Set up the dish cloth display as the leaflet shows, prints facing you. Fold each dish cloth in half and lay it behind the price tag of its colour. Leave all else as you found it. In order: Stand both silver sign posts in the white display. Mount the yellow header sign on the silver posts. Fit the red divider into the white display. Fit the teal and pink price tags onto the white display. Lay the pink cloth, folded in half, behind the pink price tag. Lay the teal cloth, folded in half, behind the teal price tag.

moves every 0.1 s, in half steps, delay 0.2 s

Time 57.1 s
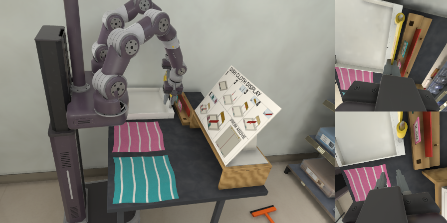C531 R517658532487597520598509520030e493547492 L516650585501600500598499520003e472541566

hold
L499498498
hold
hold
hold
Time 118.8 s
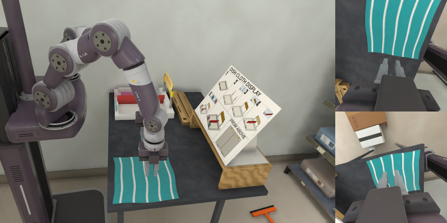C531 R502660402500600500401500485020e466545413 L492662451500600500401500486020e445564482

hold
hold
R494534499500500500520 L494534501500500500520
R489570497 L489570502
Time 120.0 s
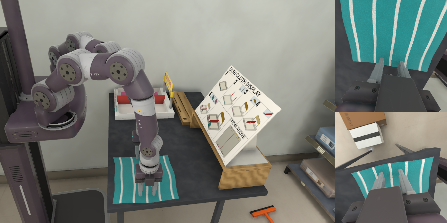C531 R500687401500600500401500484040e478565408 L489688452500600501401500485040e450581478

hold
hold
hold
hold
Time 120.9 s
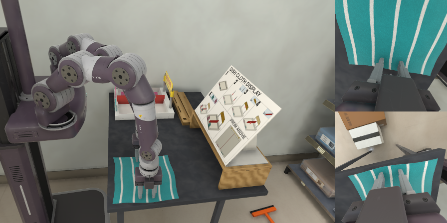C531 R500689401500600500401500484040e479566408 L489691452500600500401500485040e450582478

R498504501 L498506501
R498506501
L498506501500500500497
R498504501 L498506501500500500490
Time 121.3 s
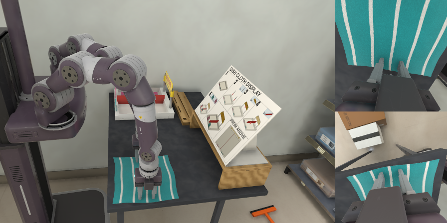C531 R500690401500600500401500484040e479567408 L489692452500600500401500485040e450583478

hold
L498506501499500498509
hold
hold
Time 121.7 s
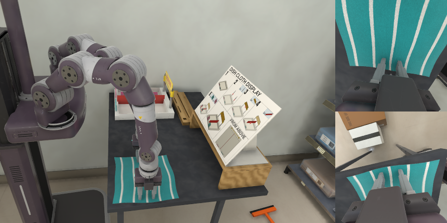C531 R500690401500600500401500484040e479567408 L489692452500600501401500485035e450584478

hold
R498504501501500502496 L497506502500500500496
R497504502 L498506504
R498504504500500500500 L498506504499500498496
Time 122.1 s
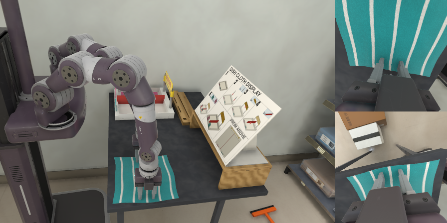C531 R500690401500600500401500484040e479567408 L489692452500600500401500485040e450584478

R495504503500500500496
L498506504500500500496
R497504502501500502496
L500506504500500500496
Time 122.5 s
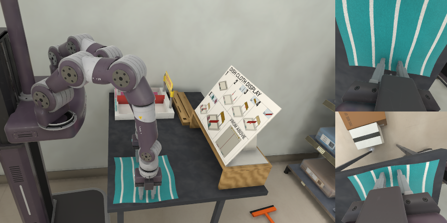C531 R500690401501600500401501484033e479567408 L489692452500600500401500485031e450583478

R497504502501500502496
L498506504499500498496
R497504502500500500496
L498506504500500500496
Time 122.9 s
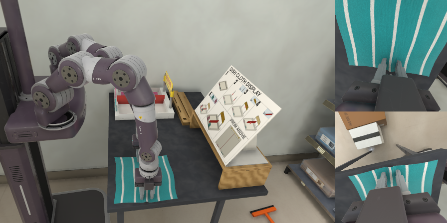C531 R500690401500600500401500484027e479567408 L489692452500600500401500485025e450583478

R495504503501500502496
L499506503502500499496
R497504502501500502496
L499506503500500500496
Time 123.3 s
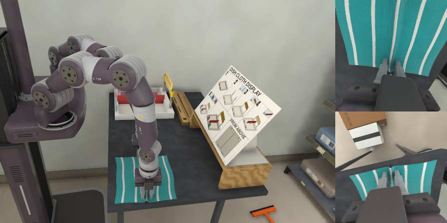C531 R500690401501600500401500484021e479567408 L489692452500600500401500484022e450583479

R497504502500500500496
L499506503499500498496
R497504502501500502496
L497506502500500500496
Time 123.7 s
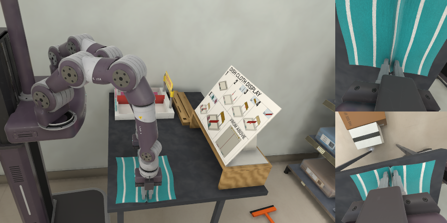C531 R500690401501600500401501484015e479567408 L489692452500600500401500484016e450583478

R497504502500502500497
L499506503500500500497
R495504503501500502497
L497506502500500500497
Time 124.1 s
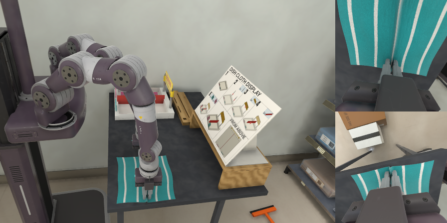C531 R500690401501600500401500485008e479567408 L489692452500600500401500484009e450583478

R497504502500500500497
hold
hold
R498482504501500502506 L497482502
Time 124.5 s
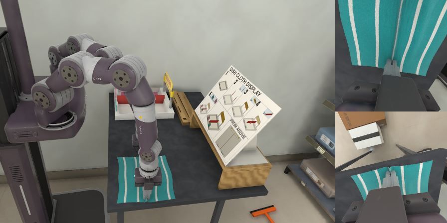C531 R500690401500600500401500485002e479567408 L489692452500600500401500484002e450583478

R498456504 L498458501499500498506
R497434507 L498436504
R496422512 L496424509
R497418518 L498418515
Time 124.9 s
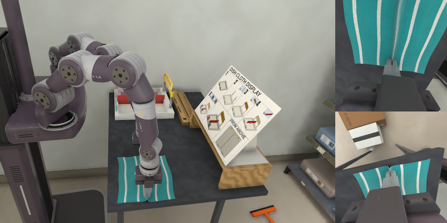C531 R500685402500600500401500485002e476560410 L490686452501600500401500484002e448576480

R500420523501498502500 L498420520
R510438527501490502500 L491438520501492502500
R517458527501480502500 L481458519501482502500
R521474527502472499500 L476474515500474500500
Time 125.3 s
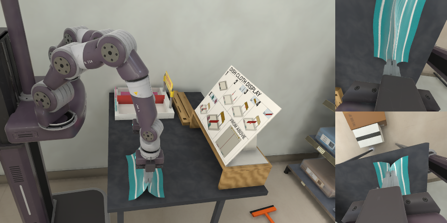C531 R500668406500600500401500483002e469548415 L489669455501600499401501483002e445564484

R525480525502470499500 L474480507500468500500
R525484525500468500500 L472484504500466500500
R524484527500466500500 L472484504498468501500
R524484530502468499500 L473484503498468501500
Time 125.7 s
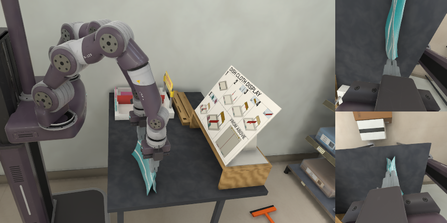C531 R505662411499600500407500463002e469547419 L484664458501600500407501463002e441558485

R523486533502468499500 L473484503501468502500
R521486534500466500500 L473486503501468502500
R522484536500466500500 L477484500500468500500
R520484539502468499500 L477484500500466500500
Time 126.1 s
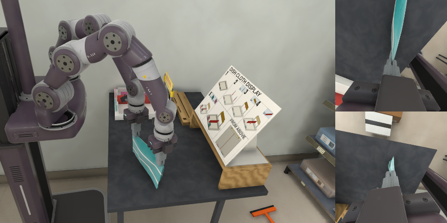C531 R511659418499600500419500441002e470547423 L479661458500600500419500442002e437554486

R517484542502468499500 L477486500498466501500
R517484542502468499500 L480486498498468501500
R515484543500468500500 L482484497500468500500
R516484544500468500500 L483484496500468500500
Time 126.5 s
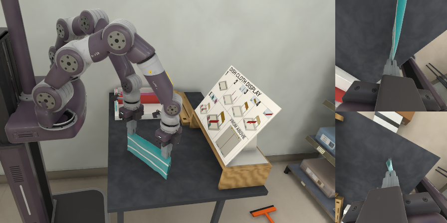C531 R515656425499600500434500425002e470547427 L475658458501600500434500425002e435551486

R514484545502466499500 L483486496498468501500
R511484547502466499500 L485486495498468501500
R508486547502468499500 L487484494501468502500
R508486547500468500500 L490484495501468502500
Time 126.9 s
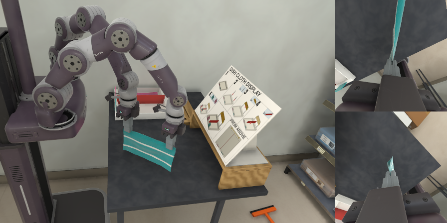C531 R519653436499600500458500409002e471547433 L471655457501600499457500410002e431548487

R506484548500468500500 L491484494500468500500
R505484549502468499500 L491486494500466500500
R503486546502470499500 L492486495498470501500
R501490528502480499500 L495490496498482501500
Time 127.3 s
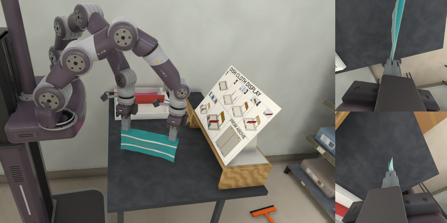C531 R521650446499600500481500402002e470547439 L470652455500600500481500402002e430546487

R499494510
hold
hold
hold
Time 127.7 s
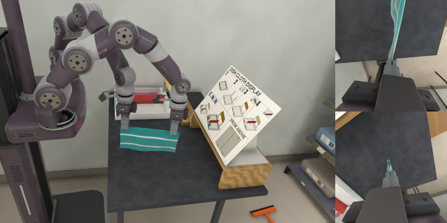C531 R522648451499600501493501400002e470547440 L469650455500600500492500400002e429546487

hold
B501505506
B503518521
R499498506497500499500 B505533539
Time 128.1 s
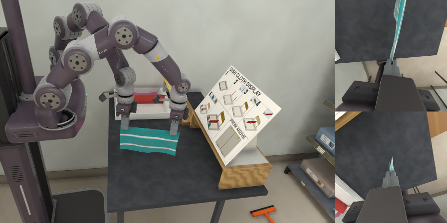C531 R522649451499600501493501400002e470547440 L469650455500600500492500400002e429546487

B506545552
B507552559
B507552560
L496498493502500499500 B506547555
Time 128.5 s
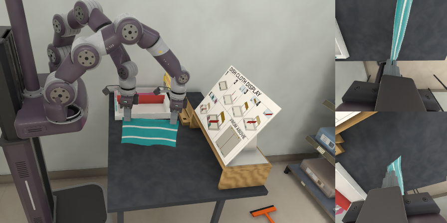C531 R522649478499600500503501400002e471547463 L469650476500600500502500400002e425545504

B505535542
B503520524
hold
hold
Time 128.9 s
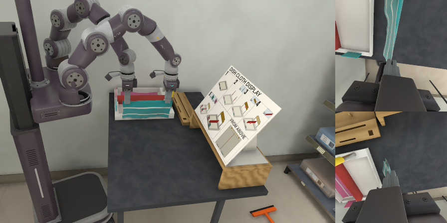C531 R514648521499600499519499402002e468547496 L463650510501600499518499402002e416545530

hold
hold
hold
hold
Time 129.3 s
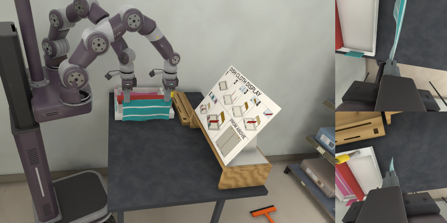C531 R514649522499600500520501402002e467547498 L463650511500600500520500402002e415546531

hold
hold
hold
hold
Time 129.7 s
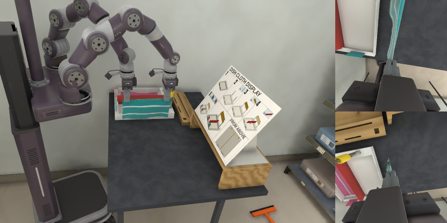C531 R514649523499600500521500402002e467547498 L462650512500600500520500402002e415546531

hold
hold
hold
hold
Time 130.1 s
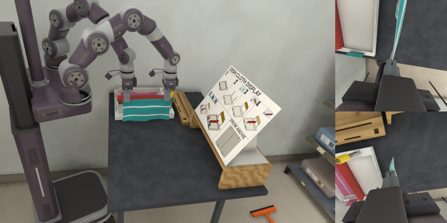C531 R514649523499600500520500402002e467547498 L462650512500600500520500402002e415546531

hold
R490518525 L494518528
R481538549 L491538553
R479546560499500498500 L489546566
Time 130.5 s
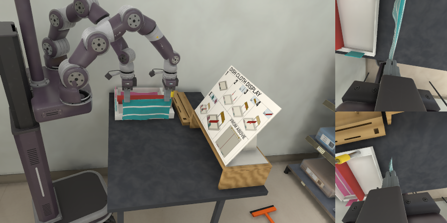C531 R514649523499600500520500402002e468548500 L462651512500600500520500402002e416546532

R479544560 L489544566
R480540558 L487542562
R481538559502500499500 L485538563
R481534564 L485534566
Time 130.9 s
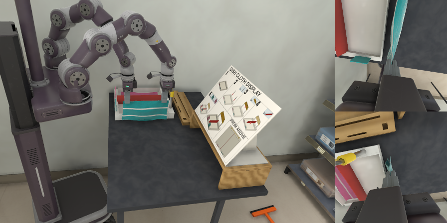C531 R510659536500600499520499402002e468556509 L461661526500600499520499402002e419549538

R483534567 L484534569
R485534563 L484534564
R485536559 L484536562
R486538556 L486538556
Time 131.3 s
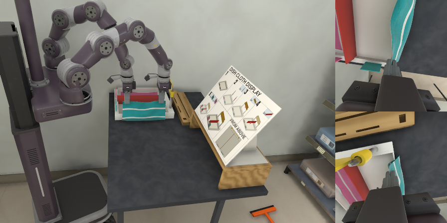C531 R507667550500600499520499402002e468565518 L458669540500600499520499402002e422552546

R487538551 L485540552
R489538547 L489540550
R490538544 L488538545
R489536540 L489534540
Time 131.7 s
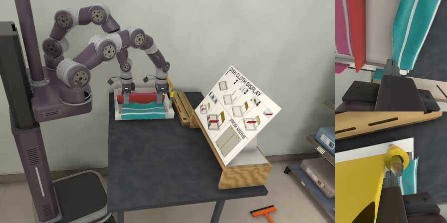C531 R505675561500600499520499402002e468573524 L455677551500600499520499402002e425556552

R489532535 L490532537
R491526531 L491526534
R494520528 L492520529
R493510516 L493512516
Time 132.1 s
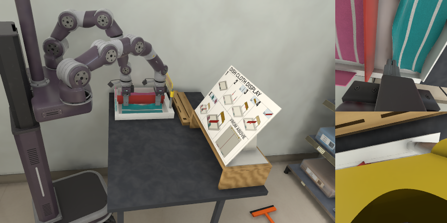C531 R503684571500600499520499402002e466585531 L453686562500600499520499402002e428564560

R496502505
hold
L499498498
hold
